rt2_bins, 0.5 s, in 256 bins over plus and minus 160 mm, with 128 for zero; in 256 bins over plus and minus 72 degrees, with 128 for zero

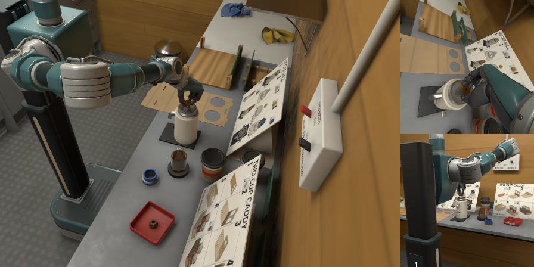R 487 78 198, -1 0 -100, 57 82 -1, 16, tips 14 31 124, 24 61 126, 6 61 125, -10 43 56, -22 42 51. Base. Camera 689 -745 912, -12 68 -72, 96 25 8

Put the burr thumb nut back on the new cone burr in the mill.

0 128 128 123 128 128 126 254 130 136 124 128 124 126 127 123 125 128 128 128 128 128 128 128 128 128
